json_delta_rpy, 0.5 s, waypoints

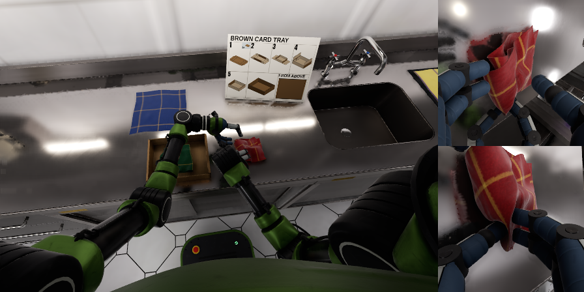R 453 -171 42, 42 -66 -63, 1 -69 73, 1, tips 0 -11 145, 12 7 146, -12 6 146. L 537 -144 66, -15 -69 -71, 0 -72 70, 42, tips 0 30 145, 12 -30 146, -12 -29 146. Base. Camera 98 -10 813, 48 -7 -88, -15 -99 0

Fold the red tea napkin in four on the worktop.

{"right": {"position": {"x": 0.1, "y": 1.0, "z": -3.7}, "rotation": {"roll": 0.8, "pitch": -0.1, "yaw": 0.0}, "thumb": {"thumb_x": 0.0, "thumb_y": 9.6, "thumb_z": -4.1}, "index": {"index_x": 0.0, "index_y": -6.1, "index_z": -3.2}, "middle": {"middle_x": 0.0, "middle_y": -6.8, "middle_z": -2.9}}, "left": {"position": {"x": -17.0, "y": -6.9, "z": -16.2}, "rotation": {"roll": -1.6, "pitch": -0.3, "yaw": 0.2}, "grip": 0.33, "thumb": {"thumb_x": 0.0, "thumb_y": 0.6, "thumb_z": 0.0}, "index": {"index_x": 0.0, "index_y": 0.5, "index_z": -0.2}, "middle": {"middle_x": 0.0, "middle_y": 0.5, "middle_z": -0.1}}, "base": {"forward": 0.0, "left": 0.1, "turn_left": 0.0}}
